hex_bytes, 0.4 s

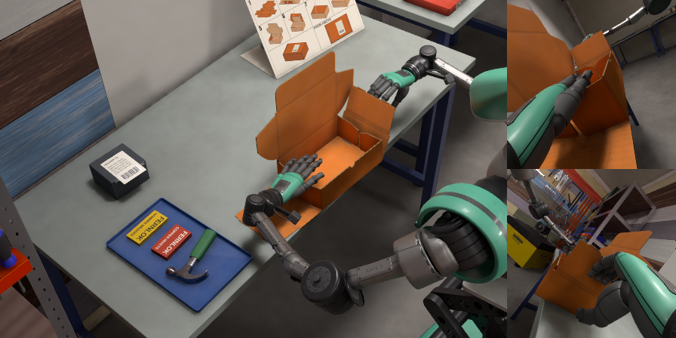R 291 1257 1475, -53 69 -49, -51 -72 -47, 56, tips 15 11 125, 21 82 126, 4 82 126, -13 83 122, -27 85 109. L 59 1344 1239, 43 83 36, -41 53 -74, 30, tips 56 -104 74, 27 -143 97, 4 -154 102, -18 -145 97, -40 -125 81. Base. Camera 2140, -5 70 71, 100 6 0

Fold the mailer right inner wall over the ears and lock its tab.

8089248C98687FE7F367D8008008008008008008008008008008008008008008008337EF7E17D588479BABB7ED8007FF8008008008008008008008008007F7809817800800800
